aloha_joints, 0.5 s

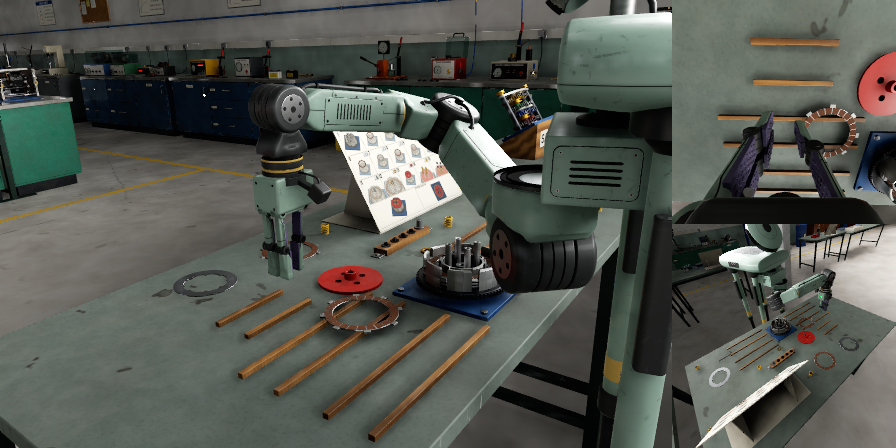R joints 61 108 -69 120 116 -98 79, 603 24 125, 1 0 -100, -26 -97 0, 27. Torso joints 609. Base. Camera 192 777 468, 38 -87 -31, -92 -38 -4
[1.069, 1.889, -1.196, 2.088, 2.030, -1.712, 1.377, 0.23, 0.609, 0.000, 0.000, 0.000]

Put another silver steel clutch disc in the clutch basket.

[1.054, 1.846, -1.236, 1.984, 1.956, -1.744, 1.203, 0.25, 0.609, 0.000, 0.000, 0.000]
